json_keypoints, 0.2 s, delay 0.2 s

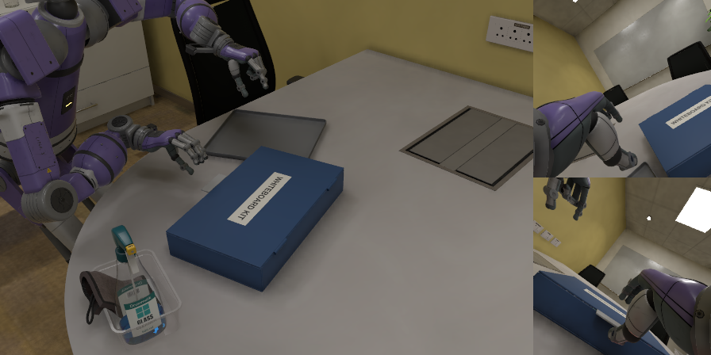R 407 -26 110, 74 -13 -66, 65 -11 75, 54, tips 15 13 124, 21 81 125, 4 81 125, -12 81 122. L 494 197 226, 44 -25 -86, -84 22 -50, 42, tips 15 -8 124, 15 -86 126, 6 -44 75, -10 -40 66. Base. Camera 983 -1062 847, -29 78 -56, 95 32 -4
{"right": {"points": [318.2, -9.9, 189.0, 383.5, -21.5, 82.5, 431.2, -29.7, 138.1], "thumb": [14.9, 12.5, 124.4], "index": [21.0, 81.1, 125.4], "middle": [3.8, 81.5, 125.5], "ring": [-12.1, 81.5, 121.6]}, "left": {"points": [440.4, 227.1, 329.4, 467.9, 203.8, 210.9, 519.6, 190.3, 241.5], "thumb": [15.1, -8.0, 124.4], "index": [15.0, -85.6, 125.8], "middle": [6.1, -43.5, 74.7], "ring": [-9.8, -40.1, 66.2]}, "base": [0.0, 0.0, 0.000]}

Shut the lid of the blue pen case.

{"right": {"points": [318.8, -12.9, 215.7, 377.0, -22.4, 103.3, 432.9, -30.9, 163.2], "thumb": [14.8, 6.8, 124.5], "index": [21.1, 87.0, 125.5], "middle": [3.8, 87.3, 125.4], "ring": [-12.3, 87.5, 121.8]}, "left": {"points": [440.4, 227.2, 329.4, 468.0, 203.9, 210.9, 519.5, 190.4, 241.4], "thumb": [15.1, -8.7, 124.4], "index": [15.0, -85.8, 125.8], "ring": [-9.9, -40.6, 65.8]}, "base": [0.1, 0.0, 0.000]}
